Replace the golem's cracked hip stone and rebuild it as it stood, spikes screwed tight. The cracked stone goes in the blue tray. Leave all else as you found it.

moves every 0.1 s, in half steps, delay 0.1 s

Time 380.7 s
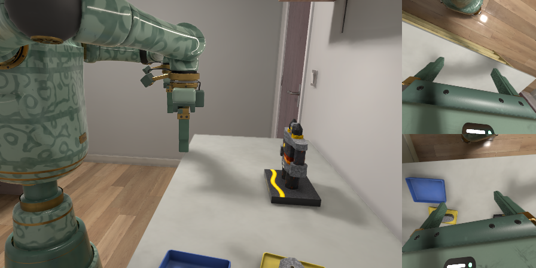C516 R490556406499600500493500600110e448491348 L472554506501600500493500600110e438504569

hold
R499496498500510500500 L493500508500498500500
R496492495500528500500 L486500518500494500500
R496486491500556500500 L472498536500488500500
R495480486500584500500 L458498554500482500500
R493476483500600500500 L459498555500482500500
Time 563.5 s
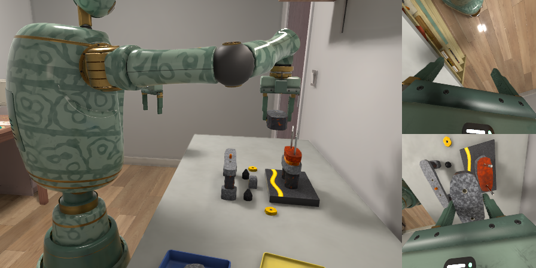C516 R560552460500600500599500485062e516509404 L443568569501600501432500573110e381510606

R572502516
R564504515
R546504511
R522502506
hold
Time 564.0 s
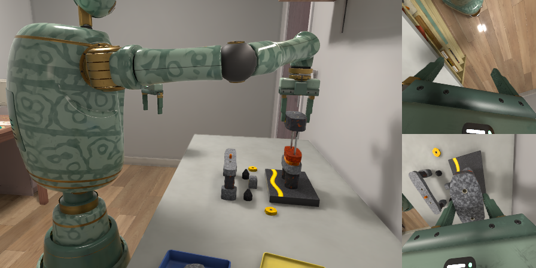C516 R574554464500600500599500485062e519508417 L443568569501600501432500573110e381510606

R499500498500500500500
R499504498
R499506498
R497504500
R497500500
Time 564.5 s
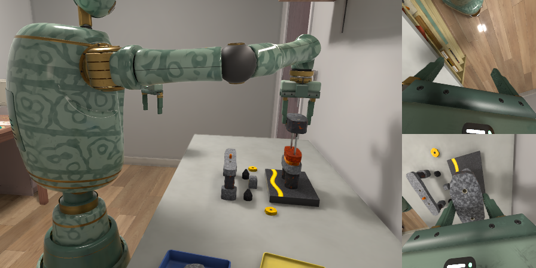C516 R574556464500600500599500485062e519509417 L443568569501600501432500573110e381510606

hold
hold
R500510500
R500520500
R497520500
R497510500
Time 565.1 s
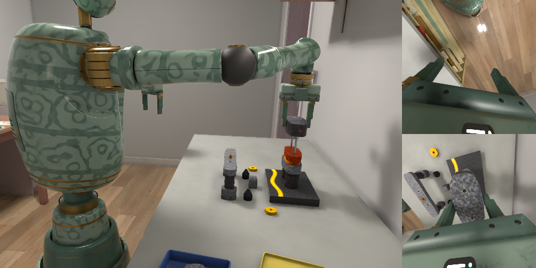C516 R574559464500600500599500485062e519511417 L443568569501600501432500573110e381510606

hold
R499502498
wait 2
R500500500
R502500499
R501500502
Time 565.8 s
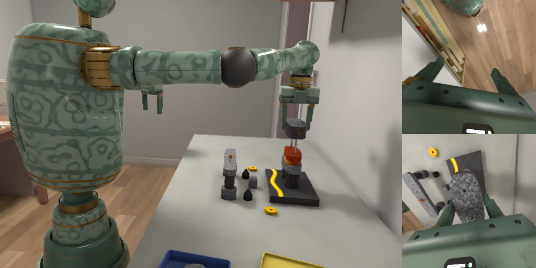C516 R574560464500600500599500485062e519511417 L443568569501600501432500573110e381510606

hold
R498500501
R496500501
hold
R496500498
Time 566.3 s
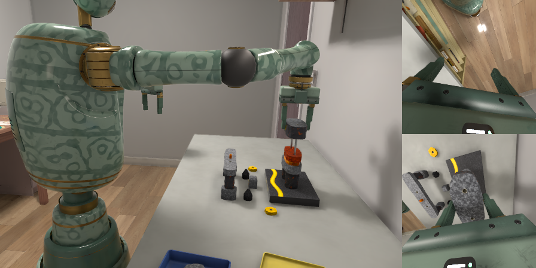C516 R574560464500600500599500485062e519511416 L443568569501600501432500573110e381510606

hold
R499500496
R500500497
hold
R503500500
hold
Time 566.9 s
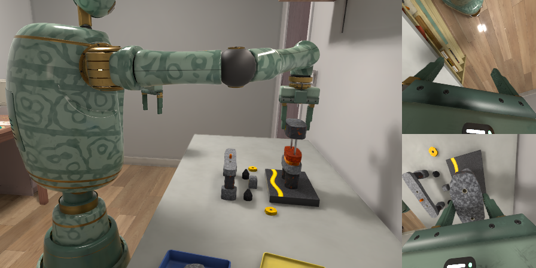C516 R574560463500600500599500485062e519511417 L443568569501600501432500573110e381510606

hold
R497498500
hold
hold
hold
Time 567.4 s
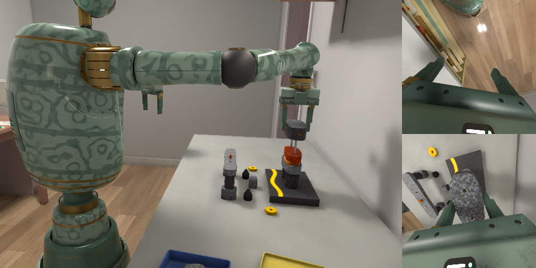C516 R574561463500600500599500485062e519512416 L443568569501600501432500573110e381510606

R498512501
R497532500
R497554500
R499560498
R498546501
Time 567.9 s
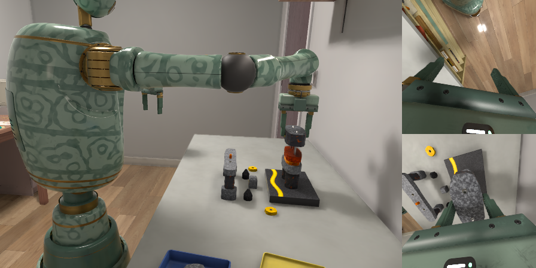C516 R574570463500600500599500485062e519517416 L443568569501600501432500573110e381510606

R498524501
hold
R497500500
hold
hold
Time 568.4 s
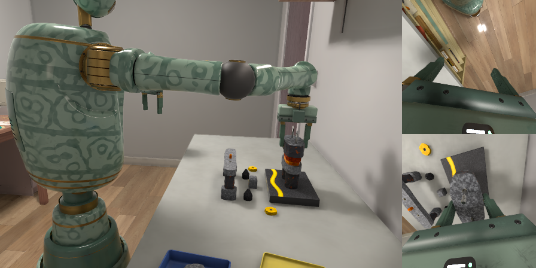C516 R574574464500600500599500485062e519519416 L443568569501600501432500573110e381510606

R499502498500500500513
hold
hold
hold
R500484500
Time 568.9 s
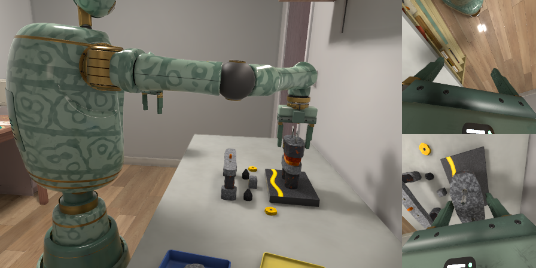C516 R574575463500600500599500485075e519519416 L443568569501600501432500573110e381510606

R500460500
R487444502
R465446503
R440464507500500500495
R419488508
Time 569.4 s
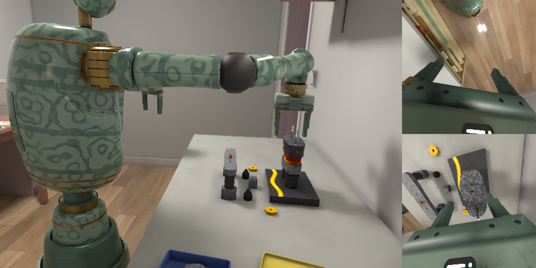C516 R567564465500600500599500486075e518514411 L443568569501600500432500573110e381510606

R404508511500500500493
R400520512
R401526511
R402532513501500502497
R404536511501500502494
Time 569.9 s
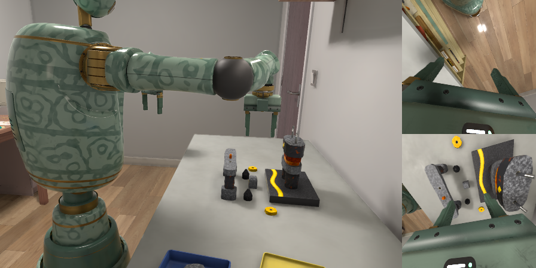C516 R542569468501600500599499486065e515518401 L443568569501600500432500573110e381510606

R407538512
R423536510
R446530508
R468520504
hold
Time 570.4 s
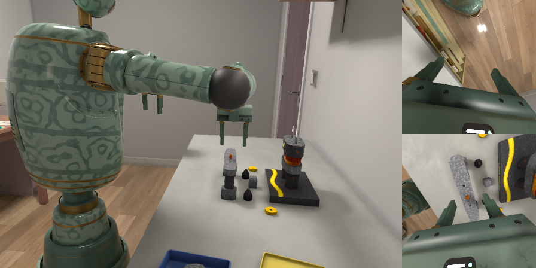C516 R526577470501600500599499486062e514522399 L443568569501600501432500573110e381510606

hold
hold
hold
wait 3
R498514494500498500500
R499530488498496501500
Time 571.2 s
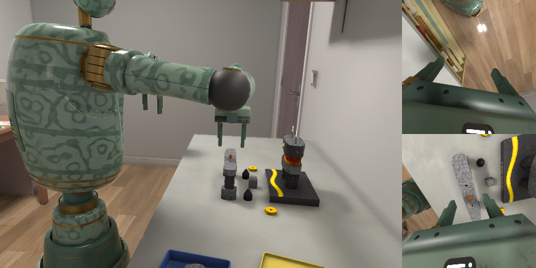C516 R525578470500600500599500486062e514523398 L443568569501600501432500573110e381510606

R499546488498496501500
R498556494500496500500
R498546497
R499526498
R500510500
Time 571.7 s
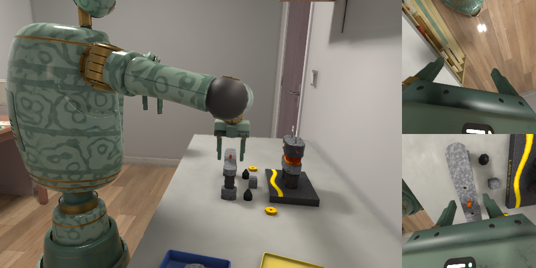C516 R525589468500600500599500489062e513527398 L443568569501600501432500573110e381510606

hold
hold
R499498498500500500476
hold
hold
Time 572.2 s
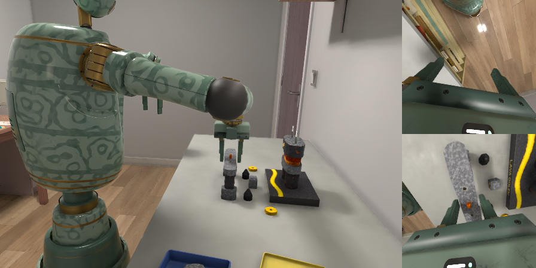C516 R525590468500600500599500489041e513528398 L443568569501600501432500573110e381510606

R500498500500500500494
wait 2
R500466500
R502430499
R517404500502502499500
R534394495
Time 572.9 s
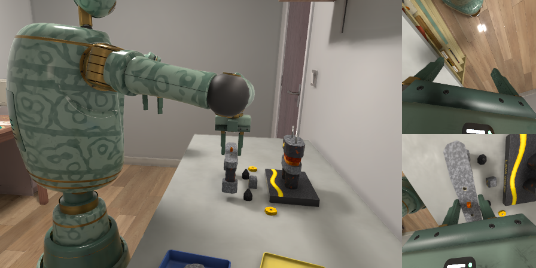C516 R525582468500600499599500489042e513525397 L444568569501600501432500573110e381510606

R551394492
R561402492500502500500
R568406492500504500500
R573408491502504499500
R577414490
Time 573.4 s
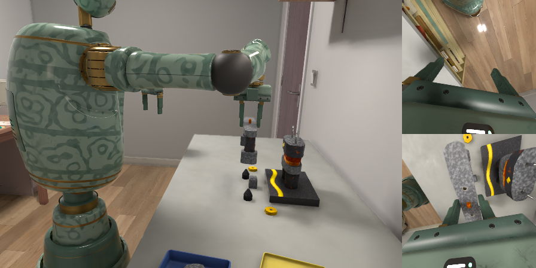C516 R542555466499600500599501486042e515511400 L443568569501600501432500573110e381510606

R579424489500502497500
R566456491500502497500
R548490494
R525524497502502499500
R508538497
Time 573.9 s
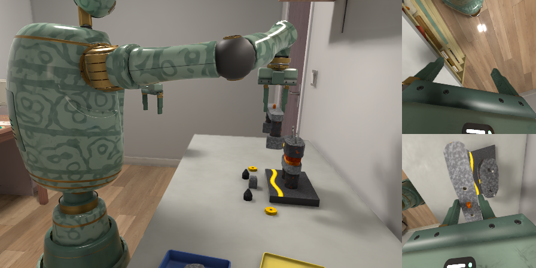C516 R557547464500600500599500485042e516506405 L443568569501600501432500573110e381510606

R499532498
R497518500
hold
hold
R499494498
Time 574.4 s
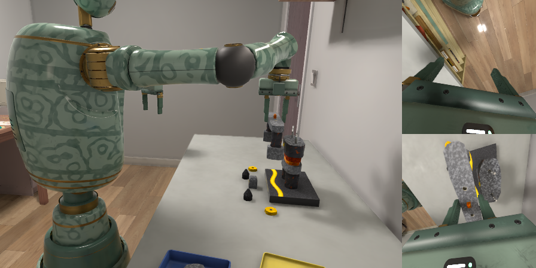C516 R557554464500600500599500485042e517510405 L444568569501600501432500573110e381510606

hold
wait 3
R509494506500498500500
R527494510
R554496505499498498500
R569498496
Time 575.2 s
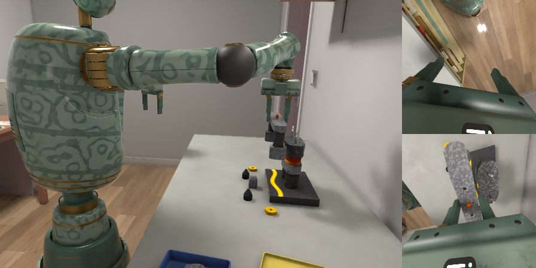C516 R561555465499600500599501486042e518509410 L443568569501600501432500573110e381510606

R564500492
R547502493
R524500495
R506496498500500500500
R497498500
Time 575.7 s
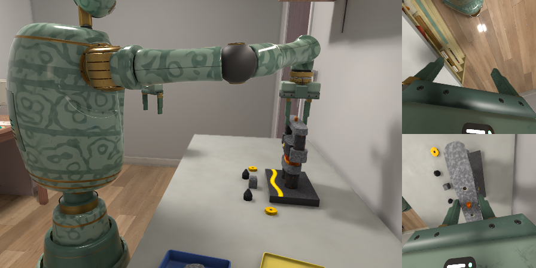C516 R574556463500600500599500486042e519509416 L444568569501600501432500573110e381510606

R497500500
R499502498
R499502498
R497500500
hold
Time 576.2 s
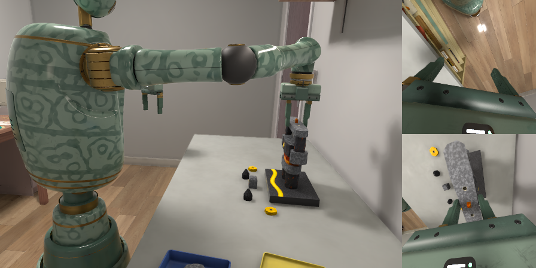C516 R574558463500600500599500486042e519510417 L443568569501600501432500573110e381510606

hold
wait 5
R497506500
R497516500
R496518498
R497508500
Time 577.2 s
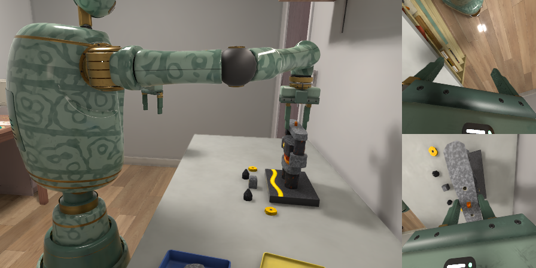C516 R574561463500600500599500486042e519512416 L444568569501600501432500573110e381510606

R497500500
hold
R497494500
hold
R497496500
R497506500
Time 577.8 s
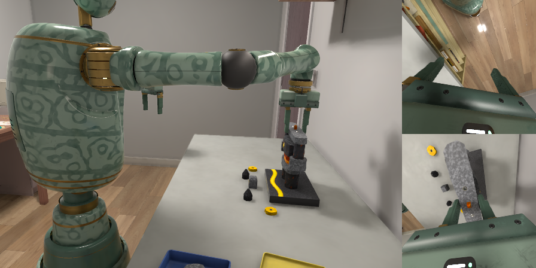C516 R574563463500600500599500486042e519512416 L444568569501600501432500573110e381510606

R497516500
R497518500
R497512500
R497504500
hold
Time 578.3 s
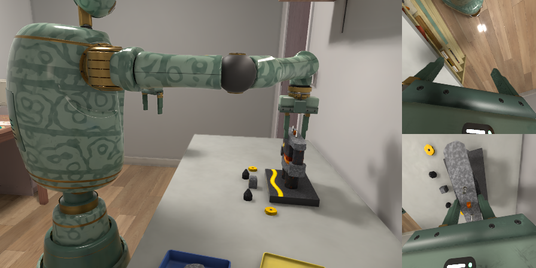C516 R574567463500600500599500486042e519515416 L443568569501600501432500573110e381510606

hold
hold
R497502500500500500520
hold
hold
hold
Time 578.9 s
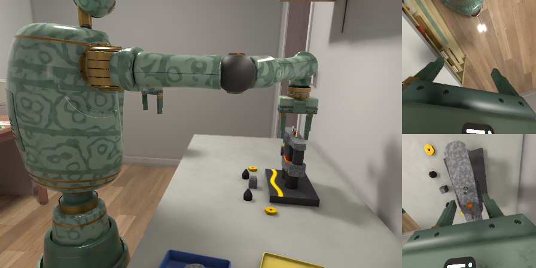C516 R574568463500600500599500486062e519515416 L443568569501600501432500573110e381510606

R500490500
R500474500
R493456510
R483440530500500500497
R470446554e503480528
R457468577e505494541
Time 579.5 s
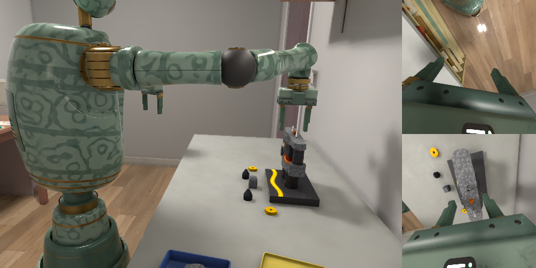C516 R572558467500600500599500486059e520510419 L443568569501600501432500573110e381510606

R449498590500500500494
R451516591
R453534587
R455548583
R459562575500500500496
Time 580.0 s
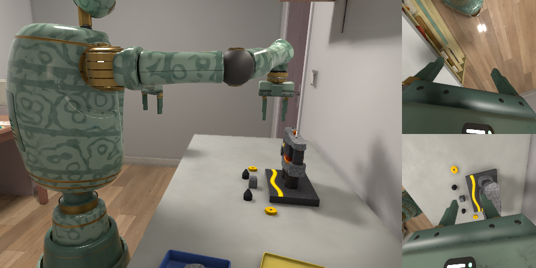C516 R560561490500600500599500486053e520514432 L443568569501600501432500573110e381510606

R463576565
R472586550
R482596533
R490602517
R495604506
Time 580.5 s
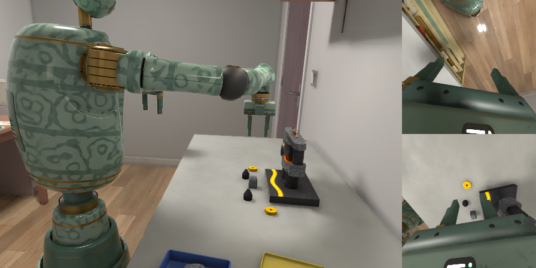C516 R552583504500600499599500486049e518527441 L443568569501600501432500573110e381510606

R498584501
R500548500
R500518500
R499504498
hold
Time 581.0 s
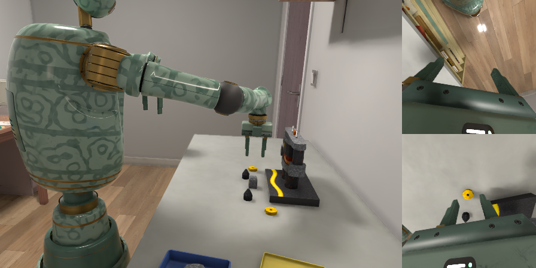C516 R552598505500600499599500486049e517533443 L443568569501600501432500573110e381510606

hold
hold
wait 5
R502500499
hold
hold
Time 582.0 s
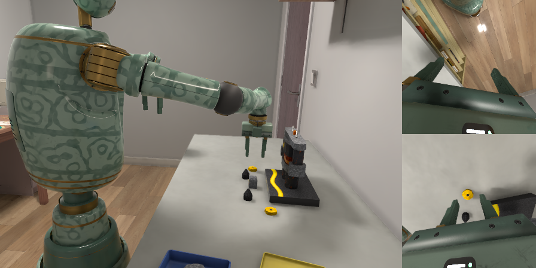C516 R552598504500600500599500486049e517533443 L443568569501600501432500573110e381510606

hold
R496512495501500502500
R494530492
R494548492
R496556495
R496544498
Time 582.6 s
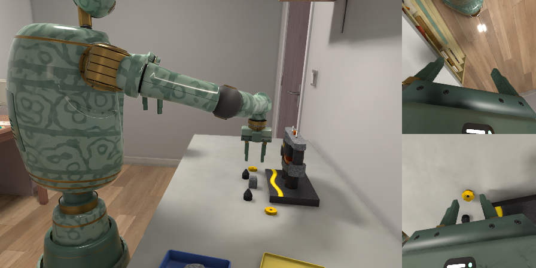C516 R551606503499600500599501486049e515538442 L443568569501600501432500573110e381510606

R497526500
R500508500502500499500
hold
hold
hold
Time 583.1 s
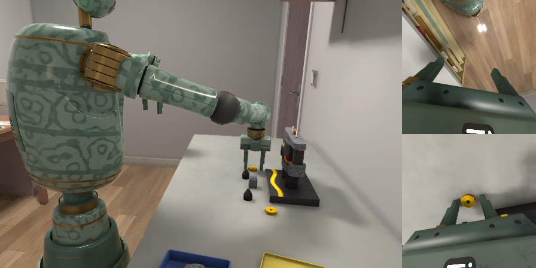C516 R551611503500600500599500486049e515540443 L443568569501600501432500573110e381510606

R498498501500500500480
hold
hold
hold
hold
R499500498500500500493
R499500498500500500504
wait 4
R500484500e502500496
